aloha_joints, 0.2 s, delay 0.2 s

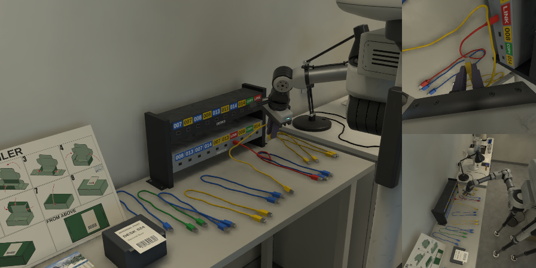R joints 82 93 -99 115 71 -72 -40, 710 -220 892, 31 -16 -94, 93 -18 33, 13. Torso joints 665. Camera -183 848 1457, 71 -60 -38, -65 -76 -3
[1.429, 1.625, -1.721, 2.015, 1.234, -1.249, -0.702, 0.12, 0.665]

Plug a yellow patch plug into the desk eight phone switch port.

[1.481, 1.487, -1.688, 2.029, 1.107, -1.204, -0.238, 0.00, 0.663]
